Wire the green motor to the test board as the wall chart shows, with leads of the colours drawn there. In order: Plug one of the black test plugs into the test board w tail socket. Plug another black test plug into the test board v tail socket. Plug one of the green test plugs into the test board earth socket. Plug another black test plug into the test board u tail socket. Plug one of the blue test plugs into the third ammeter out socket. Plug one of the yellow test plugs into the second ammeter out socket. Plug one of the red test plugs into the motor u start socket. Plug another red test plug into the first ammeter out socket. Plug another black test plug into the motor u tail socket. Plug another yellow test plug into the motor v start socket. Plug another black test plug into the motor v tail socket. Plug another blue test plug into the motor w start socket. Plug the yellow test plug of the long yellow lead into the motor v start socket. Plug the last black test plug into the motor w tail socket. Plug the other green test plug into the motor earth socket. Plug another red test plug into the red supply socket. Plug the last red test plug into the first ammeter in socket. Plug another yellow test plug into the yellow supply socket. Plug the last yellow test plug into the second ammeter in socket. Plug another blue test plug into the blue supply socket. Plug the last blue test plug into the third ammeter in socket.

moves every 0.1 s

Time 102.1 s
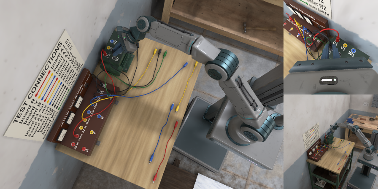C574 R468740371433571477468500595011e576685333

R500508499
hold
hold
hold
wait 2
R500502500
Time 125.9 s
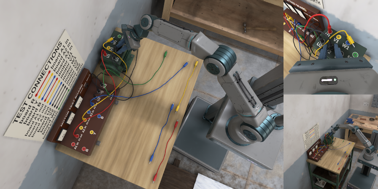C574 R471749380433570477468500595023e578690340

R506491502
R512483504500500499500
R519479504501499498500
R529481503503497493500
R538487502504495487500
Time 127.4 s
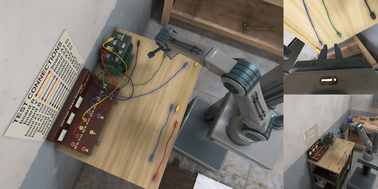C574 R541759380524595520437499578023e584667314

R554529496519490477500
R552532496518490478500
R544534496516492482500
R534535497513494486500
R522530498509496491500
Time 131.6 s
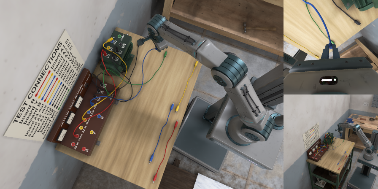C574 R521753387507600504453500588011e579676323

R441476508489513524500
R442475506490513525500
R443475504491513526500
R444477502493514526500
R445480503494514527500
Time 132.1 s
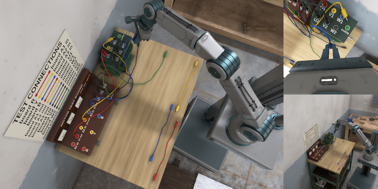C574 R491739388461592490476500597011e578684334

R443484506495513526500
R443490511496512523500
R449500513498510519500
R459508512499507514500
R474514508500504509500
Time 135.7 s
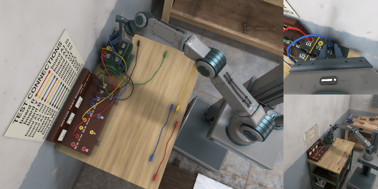C574 R463749395429570496494500600023e572699341

R500500500
hold
hold
hold
R503495500
R507490500
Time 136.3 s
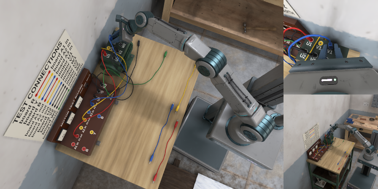C574 R464748395429571496494500600023e572699341

R514482500
R519477499500501500500
R525477495500503500500
R530483489500505500500
R533490483500508500500
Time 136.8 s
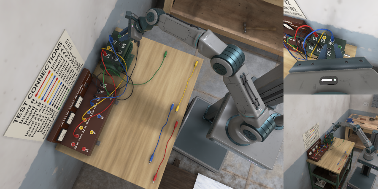C574 R477738392429570500500500600023e582683337

R533496478500510500500
R527503472500512499500
R521509469500514499500
R515514467500515499500
R511515467500515500500
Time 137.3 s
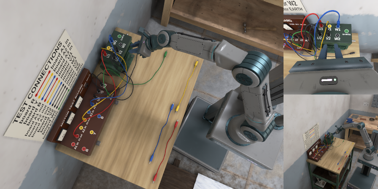C574 R489742376431571517524500597023e593665321

R506516470500514500500
R501517475500513500500
R497516481500510499500
R495512486500507499500
R497508492500504500500
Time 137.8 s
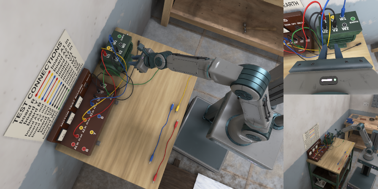C574 R488750364436571530542500591023e589662308

R499504497
hold
hold
hold
R495504501500500500496
R490508502
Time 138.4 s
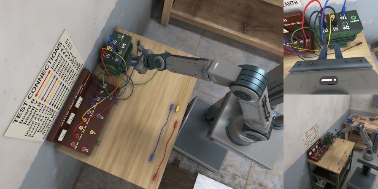C574 R488751364436571530543500590021e587663308

R486512503
R484513504
R485513504
R488511504
R492507503
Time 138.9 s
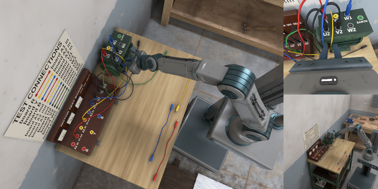C574 R480758366436571530543501590019e580669310

R495504502
hold
R499501500
R500500500501500500481
hold
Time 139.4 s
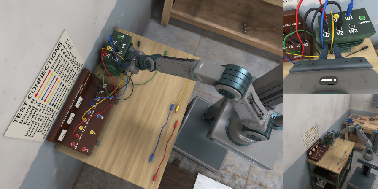C574 R478759367436571530543500590011e578670311

hold
hold
hold
hold
R503497499499500498500
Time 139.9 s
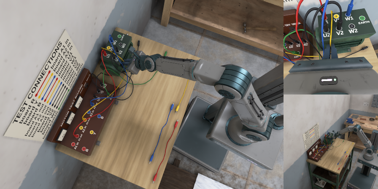C574 R478759367436570531543500590003e578670311

R505494497498501497500
R508489495497501495500
R512485494497502494500
R514483493497502493500
R515484492496502492500
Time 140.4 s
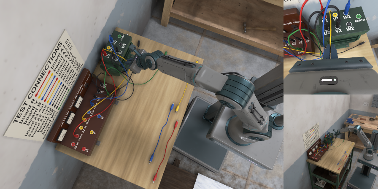C574 R484754364444578528545500589003e578667301

R515486491495503492500
R516488490495504492500
R518489489496504492500
R518491489495504492500
R519493489495505491500
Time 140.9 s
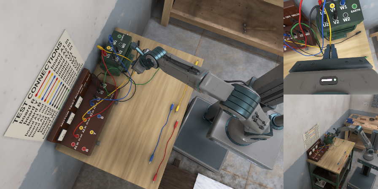C574 R493748359458588524551500586003e580665292

R519492488495505491500
R517492488495504492500
R516493489495504493500
R513495492496504494500
R508497494497502496500
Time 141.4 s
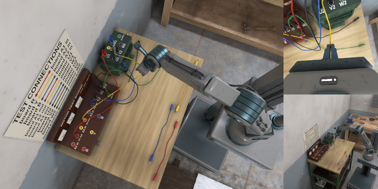C574 R502744354473594519558500582003e582663288

R503498497498501498500
hold
R500500500
hold
hold
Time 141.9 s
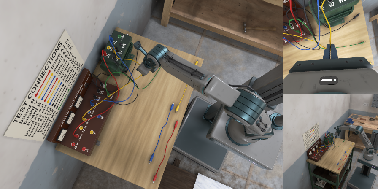C574 R503743353475595518559500581003e582663288

hold
R502500498499501499500
R505499494498503498500
R508499490497505497500
R510498487496507495500
R511498485496509494500
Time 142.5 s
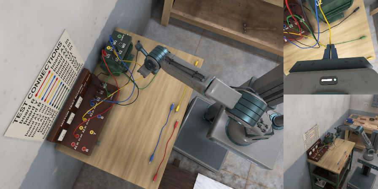C574 R506743349481597515564500577003e582663286

R511498484495509494500
R512498484495509495500
R511498485494509495500
R509498483494511496500
R508498483495513496500
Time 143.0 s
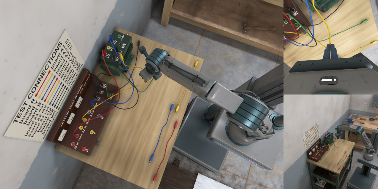C574 R512742341493599508577500564003e583662283

R507498481495515497500
R505497480495516497500
R504497480496517498500
R504497481496518498500
R503498481497518499500
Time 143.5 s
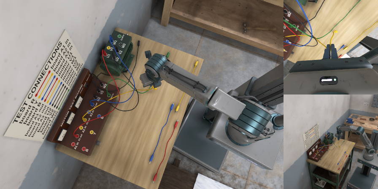C574 R515741330500600501593500537003e584662279

R501499481499518500500
R500499480499518500500
R501499481500518500500
R500499482500518500500
R500499482500517500500
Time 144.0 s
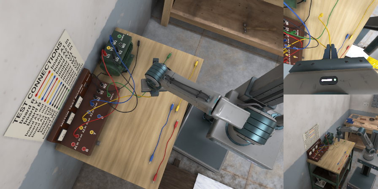C574 R516740320500600500600500503003e587661273

R500499486500513500500
R500499491500509500500
R500500495
hold
R500500500500500501500
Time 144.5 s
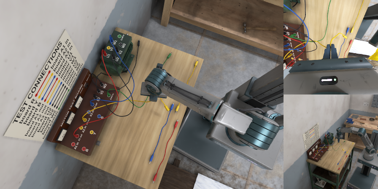C574 R516740315500600500599500489003e588661270

hold
hold
hold
hold
hold
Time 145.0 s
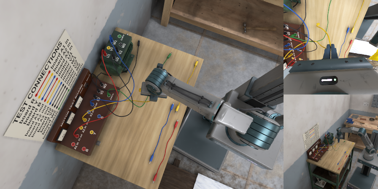C574 R516740315500600500599500489003e588660270

hold
hold
hold
hold
hold
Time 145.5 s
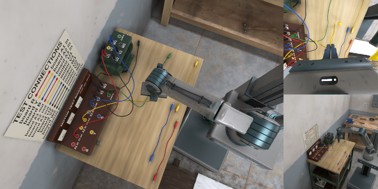C574 R516740315500600500599500489003e588660270

hold
hold
hold
hold
hold
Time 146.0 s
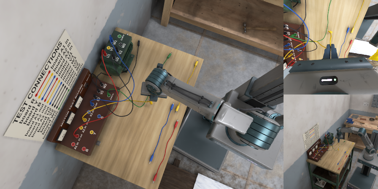C574 R516740315500600500599500489003e588660270

hold
hold
hold
hold
hold
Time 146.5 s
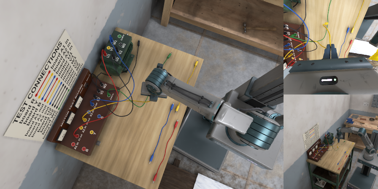C574 R516740315500600500599500489003e588660270

hold
hold
hold
hold
hold
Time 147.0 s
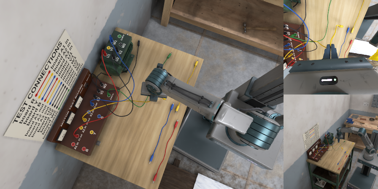C574 R516740315500600500599500489003e588660270

hold
hold
hold
hold
hold
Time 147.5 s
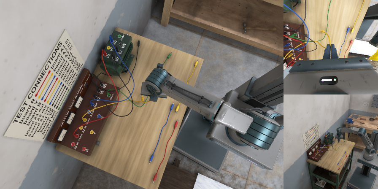C574 R516740315500600500599500489003e588660270

hold
hold
hold
hold
hold
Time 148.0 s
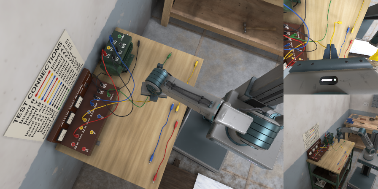C574 R516740315500600500599500489003e588660270

hold
hold
hold
hold
hold
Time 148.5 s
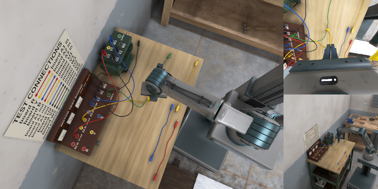C574 R516740315500600500599500489003e588660270

hold
hold
hold
hold
hold
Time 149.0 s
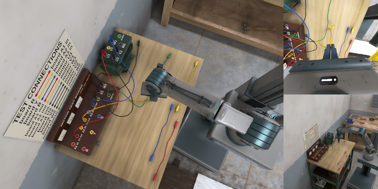C574 R516740315500600500599500489003e588660270

hold
hold
hold
hold
hold
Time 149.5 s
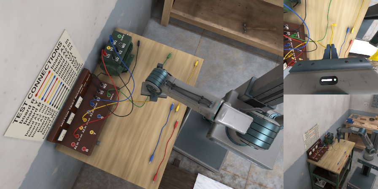C574 R516740315500600500599500489003e588660270

hold
hold
R501505499500501500500
R501512497500502500500
R502521494500502500500
